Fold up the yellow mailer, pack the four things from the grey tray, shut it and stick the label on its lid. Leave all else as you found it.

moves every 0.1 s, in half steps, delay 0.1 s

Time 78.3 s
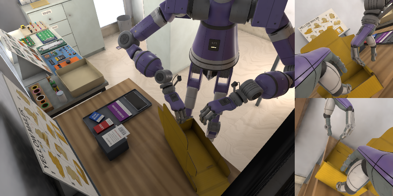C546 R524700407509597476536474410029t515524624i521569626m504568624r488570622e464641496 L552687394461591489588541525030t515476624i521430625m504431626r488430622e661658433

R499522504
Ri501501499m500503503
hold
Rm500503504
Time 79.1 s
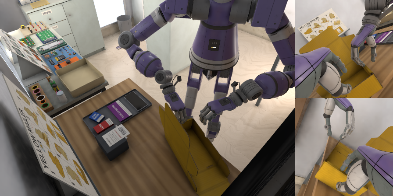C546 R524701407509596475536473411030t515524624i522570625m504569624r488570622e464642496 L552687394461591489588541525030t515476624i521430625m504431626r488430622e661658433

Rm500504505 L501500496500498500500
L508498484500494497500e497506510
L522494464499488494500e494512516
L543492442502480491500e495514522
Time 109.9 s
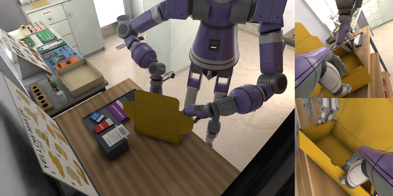C546 R499709431500600501481501402000t515539624i521552625m505550624r488546620e462636513 L534698402478597509590523463030t515476624i521431625m504431625r487430621e627664421

L498526499
L499528502
Lm500499502
hold
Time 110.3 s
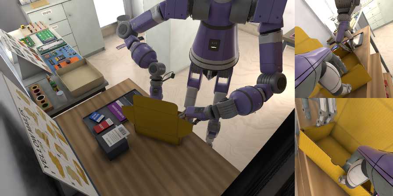C546 R498709431500600501481501402000t515539624i521552626m505551624r488547621e462636513 L534701402476597509590526464029t515476624i521431625m504432623r487430621e628665423

L504520501501500496500m501498503
hold
Lm500498504
Lm500498504
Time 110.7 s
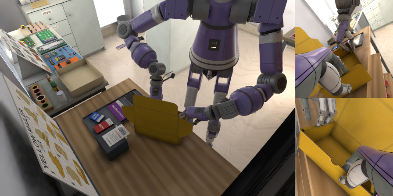C546 R498709431500600501481501402000t515539624i521552626m505551624r488547621e462636513 L534701402475596509589526464030t515476624i521431625m504431624r487430621e628665423

R502512507 L502516501i499500501
R502506507 L502498501
R502500507 L503476500m500498504
R502494504 L514456499501494498500i500500499
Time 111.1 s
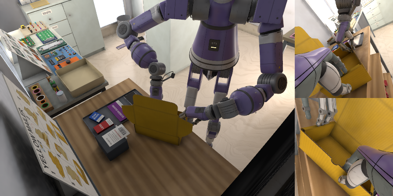C546 R499709431500600502481502402000t515539624i521552626m505551624r488547621e462636513 L534700402477597509590525464031t515476624i520430626m504430627r487430621e628665423

R503488497 L534446497502482501500m500501499
R507488482500498500500t500523490i498480490r501496498 L561458498502470504500m500502497
R512494466500496500500 L579470495502460507500
R519500446500494500500 L578474487502456507500
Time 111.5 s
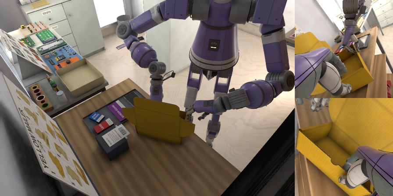C546 R499707429500600502482502402000t515539624i521552626m505551624r488548621e461636512 L543690401473596506594527479030t515476624i520431625m504431626r487430621e638664424

R523500425500492500500 L570470478502454504500
R526500415500492500500 L558466465503452500500
R526502415500492500500i497481491m500498499 L545464454503454497500e526496522
R527502414500492500500 L539462449503452497500
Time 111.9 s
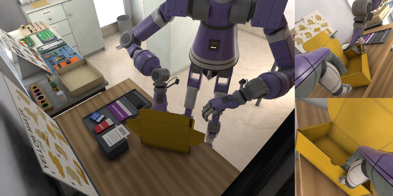C546 R504707413500600502487502401000t516539624i522552625m505551624r488548621e465644501 L557682395471596497595529513030t515476624i521430625m504431625r487430621e655662433

R526500418500492500500 L536460447504452495500
R523500428500494500500i497482492r500495497 L536458444502452494500
R517502444499494502500e518508450 L535458441502452494500
R511510468 L536458444501452496500
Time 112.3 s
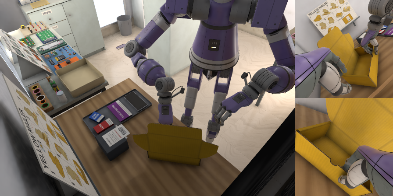C546 R509707397500600503492503400000t515539624i520552626m504551624r488548621e472650486 L566674383476597489585526545030t515476624i521430625m504431625r487430621e656662435

R503516487i500479489 L534458445501452496500
L534458445502454494500
L532460446504456495500
L528464450503460497500
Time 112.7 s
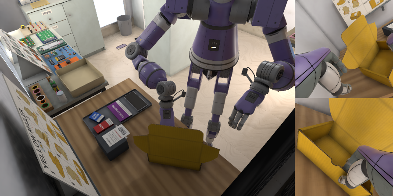C546 R510708394500600502493502400000t515539624i520552625m504551624r487547620e473650482 L573664370484597484565522573030t515476624i521430625m504431625r487430621e651662430

Ri498481491 L522474464501468496500
L514486480500482497500
hold
Ri497482492
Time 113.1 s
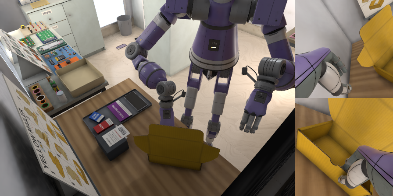C546 R510708394500600502493502400000t516539624i523552626m504551624r487547620e473650482 L578659364489598483550521584030t515476624i521430625m504431625r487430621e647661425

hold
Rt499517494i498488495r501497499
Rt501505499i502495498m500499500r500499500
Rt501499500i503500500m500501500r500501500
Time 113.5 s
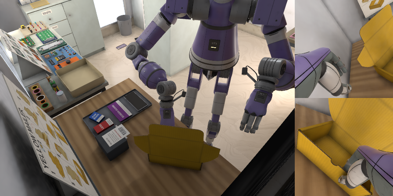C546 R510708394500600502493502400000t515539624i520552626m504551624r487547621e474651482 L578659364489598482550521584030t515476624i521430625m504431625r487430621e647661425

Rt501499500i502501500m500502500
Rt500498500i501502500m500503500r500502500
Rt500498500i501503500m500503500r500503500
Rt500494500i501509500m500507501r500507500
Rt499489500i500513499m500512501r499517500
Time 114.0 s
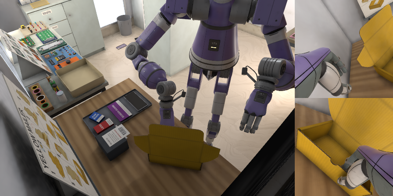C546 R510709394500600502493502400004t516536624i523555626m504554624r487550621e473651482 L578660364489598482551521584030t515476624i521430625m504431625r487430621e647661425

Rt499485500i499516499m500515500r500522501
Rt499482500i498517500m500516500r500523501
Rt500482500i498517500m500517500r501514501
Rt500481500i499517500m500516501r501517500
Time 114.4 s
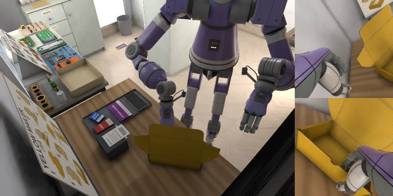C546 R510709394500600502493502400035t515521625i522572625m504570625r487572622e474651482 L578660364489598482551521584030t515476624i521430625m504431625r487430621e647661425

Rt500482500i499518500m500518501r501519500
Rt500489500i500512500m500515500
hold
hold
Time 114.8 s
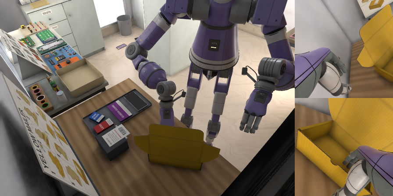C546 R510709394500600502493502400078t515499625i521594626m504591626r488594622e474651482 L578660364489598482551521584030t515476624i521430625m504431625r487430621e647661425

R500496500
R500478500
R499456502
R495438506500502500500
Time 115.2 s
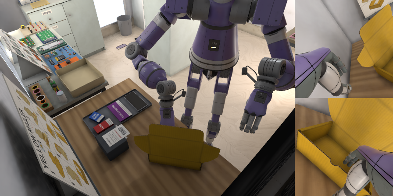C546 R510707394500600502493502400082t515498625i521595626m504595625r488596622e473650482 L578660364489598482551521584030t515476624i521430625m504431625r487430621e647661425

R488434518500508500500
R469456544497518500500
R452478571497526500500
R442498587497530503500e465470583
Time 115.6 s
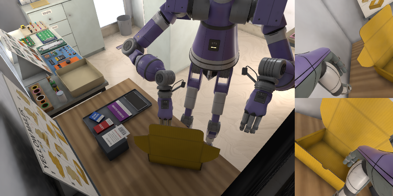C546 R507694398500600501487501401082t515498625i521595626m504595625r488596622e469646486 L578660364489598482551521584030t515476624i521430625m504431625r487430621e647661425

R439504590497534503500
R438508591496534502500
R439508590496534502500
R439508590497534503500
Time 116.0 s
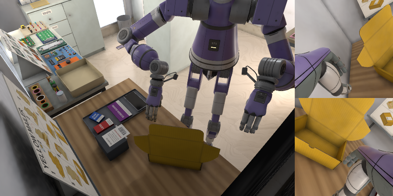C546 R494695417498600498464497407082t515498625i521595626m504595625r488596622e462638504 L578660364489598482551521584030t515476624i521430625m504431625r487430621e647661425

R439508590497534503500
R440508588496532502500
R439508590496532502500
R438508591497534503500
